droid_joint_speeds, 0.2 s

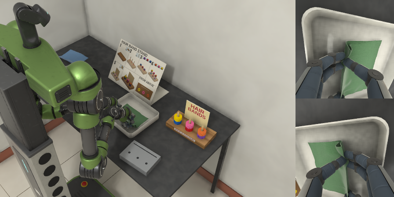R joints -35 -16 112 -42 -50 -130, 446 -68 814, 33 -1 -94, -94 3 -33, 0, tips 0 -5 142, 12 7 145, -12 7 145. L joints -35 -16 111 -39 -49 -132, 450 55 815, 33 -1 -94, 94 -2 33, 0, tips 0 5 142, 12 -7 145, -12 -7 145. Torso joints 635. Base. Camera -393 -1011 2214, 53 50 -69, 69 -73 0

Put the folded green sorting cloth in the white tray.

[-0.03, -0.03, 0.02, -0.01, -0.02, 0.03, 1.00, 0.000, -0.026, 0.018, 0.000, 0.015, 0.010, 0.000, 0.015, 0.009, -0.02, -0.03, 0.02, 0.01, -0.02, 0.01, 1.00, 0.000, 0.017, 0.011, 0.000, -0.012, 0.006, 0.000, -0.014, 0.005, 0.000, 0.000, 0.000, 0.00]
